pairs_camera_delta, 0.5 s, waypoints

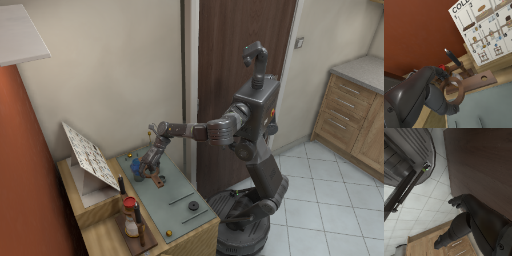R 358 155 2046, 90 39 18, -32 34 88, 96, tips 15 -12 123, 21 106 124, 4 106 125, -13 107 122, -28 104 102. L -199 202 1365, 0 80 60, 72 -41 55, 74, tips 15 -3 125, 24 -93 126, 6 -93 125, -10 -42 56, -22 -42 51. Base. Camera 2055, 0 -80 -59

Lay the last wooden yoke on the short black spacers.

R: position x=+0 y=+0 z=+0 rotation rx=-0.1 ry=+0.0 rz=+0.0 | L: position x=-71 y=+20 z=-128 rotation rx=-0.2 ry=-0.1 rz=+0.1 grip=-14 thumb thumb_x=+2 thumb_y=-28 thumb_z=-2 index index_x=-1 index_y=+11 index_z=+1 middle middle_x=+0 middle_y=+13 middle_z=-1 ring ring_x=+0 ring_y=+0 ring_z=+0 little little_x=+1 little_y=+0 little_z=+0 | base forward=+0 left=+0 turn_left=+0.0
